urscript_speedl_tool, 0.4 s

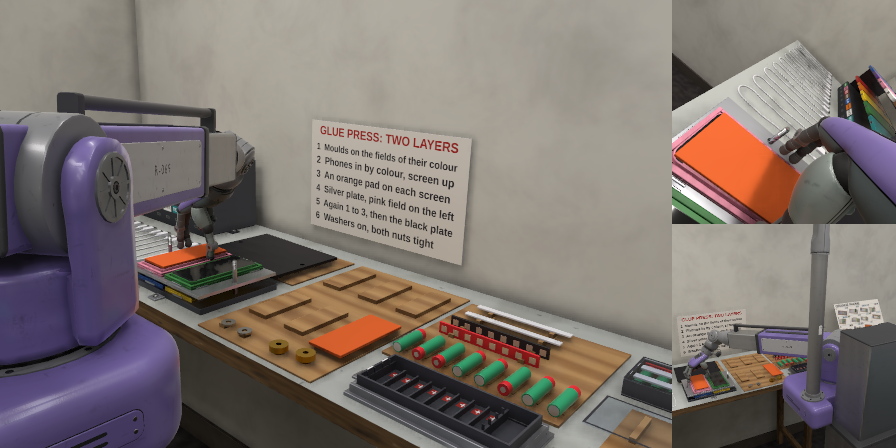R -268 377 1173, 3 100 4, -72 -1 69, 74, tips 15 2 122, 24 91 122, 6 90 123, -8 28 69, -17 31 60. Base. Camera 1237, 1 27 96, 100 -2 0

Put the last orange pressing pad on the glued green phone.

speedl(in_tool([-0.003, -0.001, -0.051, 0.00, 0.00, 0.00]), a=5)
rq_move(53)
set_thumb([0.000, 0.000, 0.000])
set_index([0.000, 0.000, 0.000])
set_middle([0.000, 0.000, 0.000])
set_ring([0.000, 0.002, 0.009])
set_little([0.000, 0.003, 0.014])
set_base([0.000, 0.000, 0.000])
